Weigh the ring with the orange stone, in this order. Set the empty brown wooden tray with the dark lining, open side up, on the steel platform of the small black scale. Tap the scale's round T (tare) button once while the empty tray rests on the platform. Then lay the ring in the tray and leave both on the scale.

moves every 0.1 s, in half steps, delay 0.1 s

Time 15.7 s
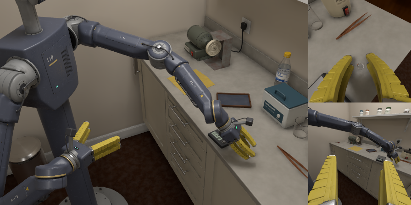C537 R446682446553507585585503447110e344728399 L585736471565574483476499403037e493664542

L504526499503492501500
L502526499
L500522500
L502510499
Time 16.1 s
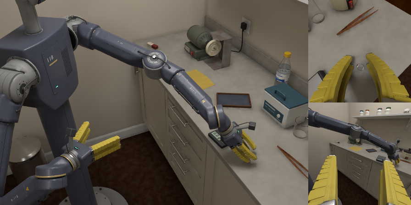C537 R446682446553507585585503447110e344728399 L586741471565575488482500402037e489670536

hold
hold
L500504500500500500490
L500504500500500500490
L500504500500500500490
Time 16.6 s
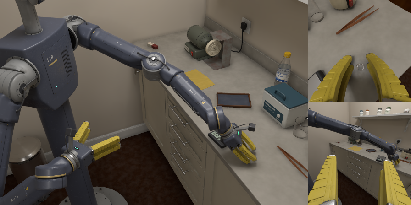C537 R446682446553507585585503447110e344728399 L586741471565575488482500402037e489670536

hold
L500506500500500500490
L500504500500500500490
L500504500500502500490
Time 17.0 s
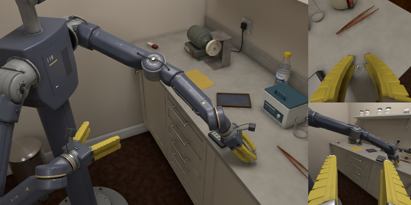C537 R446682447553507585585503447110e344728399 L586741471565575488482500402029e489670535

L500504500500502500490
L500504500500500500500
L500504500500500500490
L499504498500500500490
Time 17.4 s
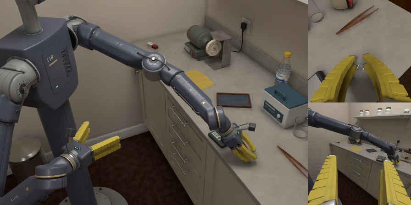C537 R446682447553507585585503447110e344728399 L586741471564575488481500402020e489670536

L499504498500500500490
L499504498500500500490
L500506500500500500484
hold
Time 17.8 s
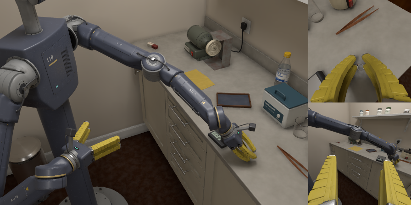C537 R446682447553507585585503447110e344728399 L586741471565575488481500402013e489670535

hold
hold
hold
hold
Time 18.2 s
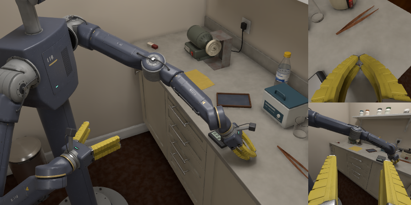C537 R446682447553507585585503447110e344728399 L586741471564575488481500402000e489670535

hold
hold
hold
L497506499500506500500
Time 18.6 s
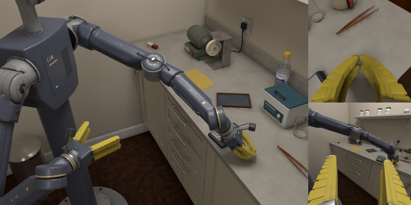C537 R446682447553507585585503447110e344728399 L586741471564575488481500402000e489670535

L494506500500514500500
L489506499500522500500
L485506501500528500500
L484506501501532502500
